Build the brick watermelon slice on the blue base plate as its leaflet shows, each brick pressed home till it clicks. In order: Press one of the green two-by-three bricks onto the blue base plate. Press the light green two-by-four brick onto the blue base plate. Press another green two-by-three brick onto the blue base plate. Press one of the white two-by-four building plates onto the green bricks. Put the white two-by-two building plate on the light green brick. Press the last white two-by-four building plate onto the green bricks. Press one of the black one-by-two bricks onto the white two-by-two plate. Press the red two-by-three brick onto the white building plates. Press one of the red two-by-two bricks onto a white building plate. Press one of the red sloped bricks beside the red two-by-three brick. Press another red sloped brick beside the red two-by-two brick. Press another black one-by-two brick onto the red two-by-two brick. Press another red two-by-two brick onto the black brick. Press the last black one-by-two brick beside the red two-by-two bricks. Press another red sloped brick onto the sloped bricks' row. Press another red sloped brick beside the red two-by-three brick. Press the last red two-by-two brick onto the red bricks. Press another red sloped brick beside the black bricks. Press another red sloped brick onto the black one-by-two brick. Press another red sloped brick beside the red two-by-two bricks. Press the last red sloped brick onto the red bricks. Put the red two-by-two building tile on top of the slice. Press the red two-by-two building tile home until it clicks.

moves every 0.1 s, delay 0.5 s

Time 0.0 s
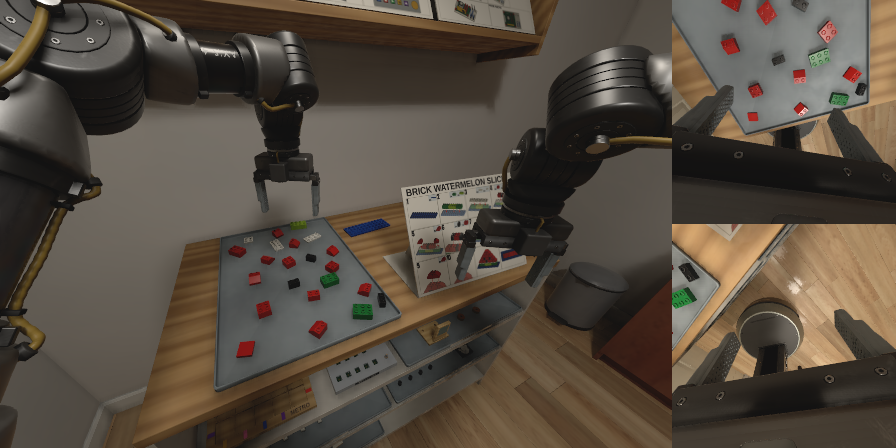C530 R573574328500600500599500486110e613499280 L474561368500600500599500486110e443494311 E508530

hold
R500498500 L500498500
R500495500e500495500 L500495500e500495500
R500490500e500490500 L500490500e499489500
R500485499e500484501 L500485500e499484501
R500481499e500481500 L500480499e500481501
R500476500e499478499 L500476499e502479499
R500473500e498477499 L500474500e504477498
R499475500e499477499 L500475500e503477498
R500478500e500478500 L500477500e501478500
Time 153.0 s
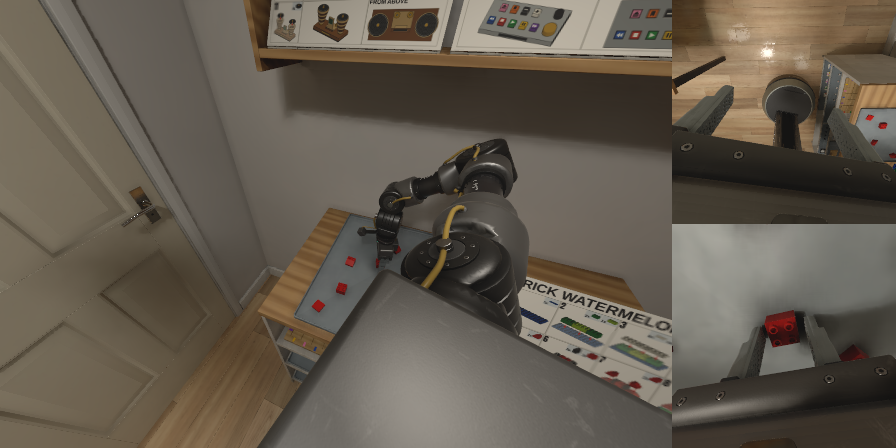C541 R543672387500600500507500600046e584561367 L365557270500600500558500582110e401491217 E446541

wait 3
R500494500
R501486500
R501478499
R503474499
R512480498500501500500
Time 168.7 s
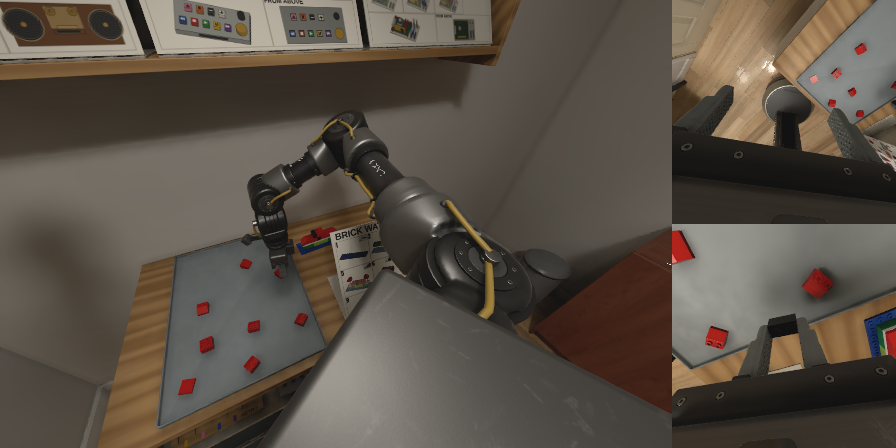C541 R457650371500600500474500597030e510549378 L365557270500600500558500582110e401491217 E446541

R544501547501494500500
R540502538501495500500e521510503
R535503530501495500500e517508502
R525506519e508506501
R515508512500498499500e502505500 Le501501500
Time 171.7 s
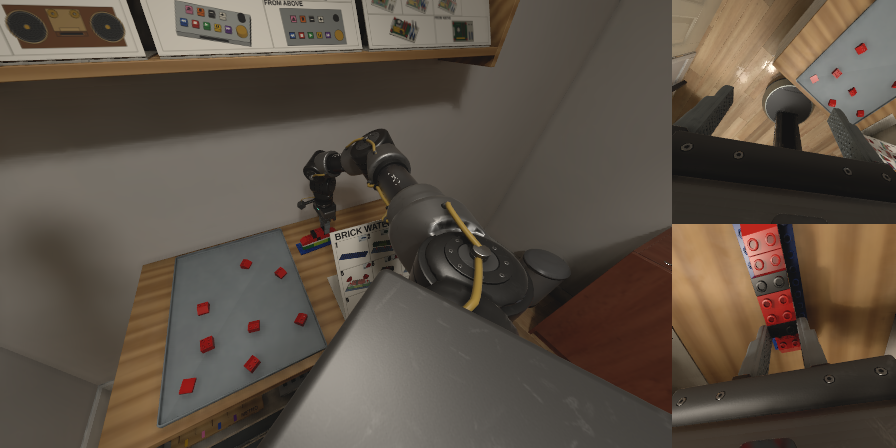C541 R489659422500600500454500589030e525561382 L365557270500600500558500582110e401491217 E446541

hold
R500498500
R500493500
R499487500
R499480499
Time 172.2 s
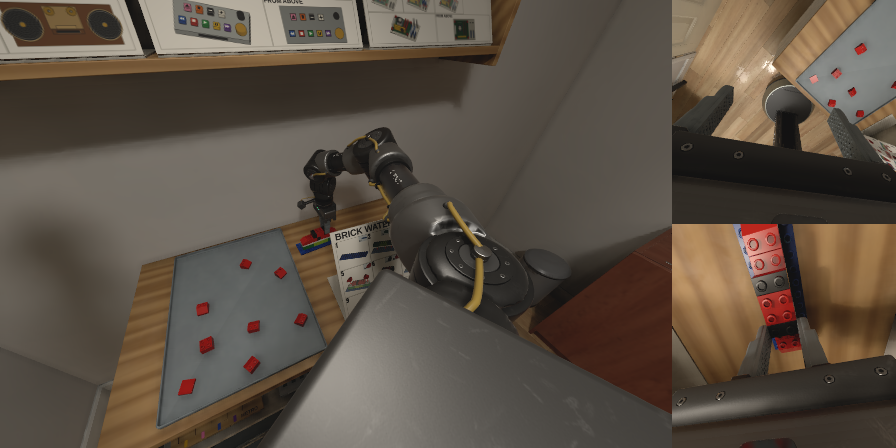C541 R489659421500600500453500588046e526560381 L365557270500600500558500582110e401491216 E446541

R497477497500501500500
R488484489500504500500
R478493480500508500500
R466499468500511500500
R459500457500514500500e484497498
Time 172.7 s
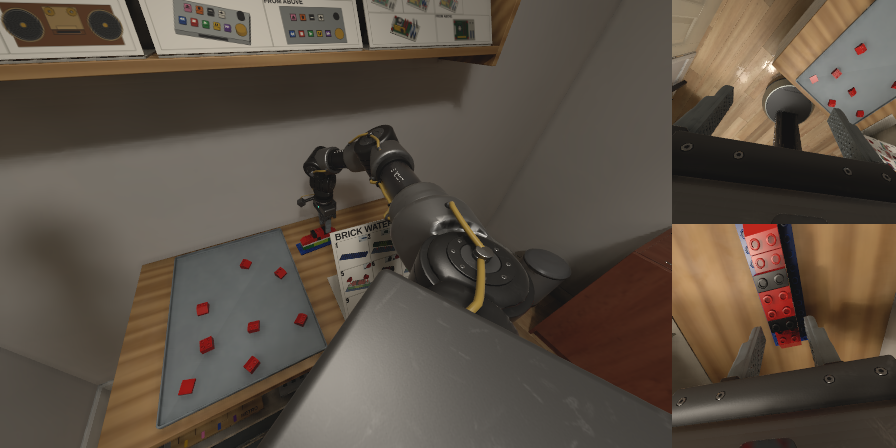C541 R489654421500600500453500588046e528557381 L365557270500600500558500582110e401491216 E446541

R459500448500516500500 Le501501501
R462500441499517500500
R471503437499517500500e484505498 Le502503501
R479505436499517500500e485504498
R489512433499517500500e486509498
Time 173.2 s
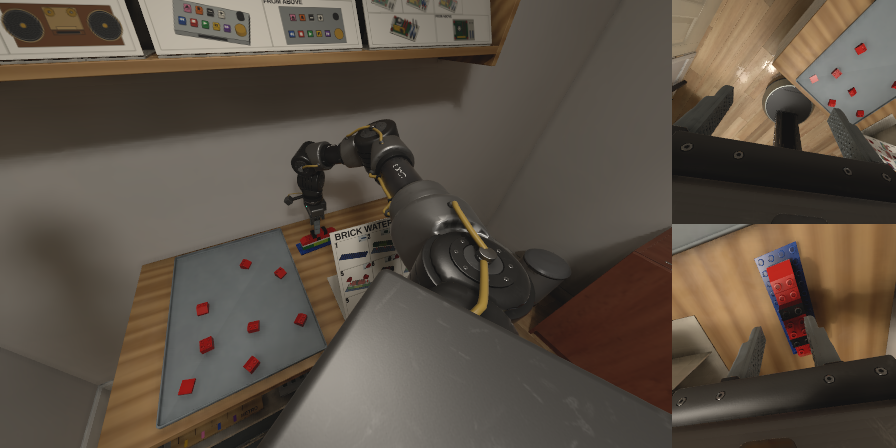C541 R475651408500600501468499595046e524556381 L365558270500600500558500582110e400491216 E446541

R497517431499517500500
R506520432500517500500
R514521433500517500500
R520519438499516500500
R522515448499514500500
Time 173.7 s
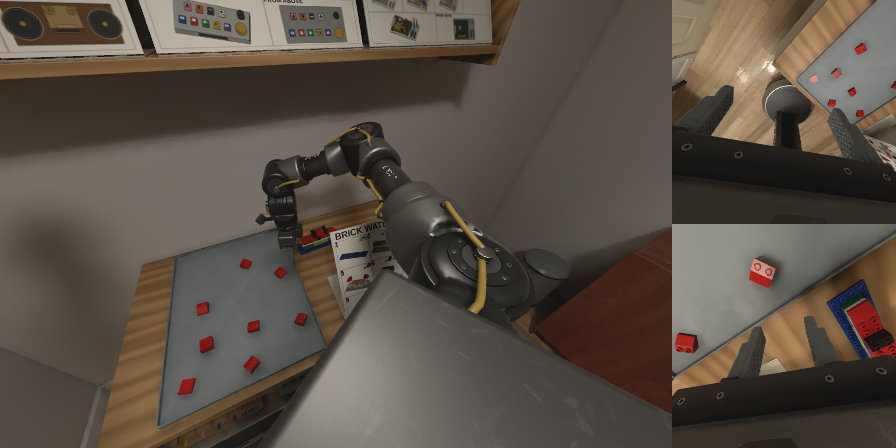C541 R461652374500600500499500600046e516558379 L365557270500600500558500582110e401491217 E446541

R520512460499511500500e491513496
R515509472499508500500
R509505484
R505503492500502500500
hold
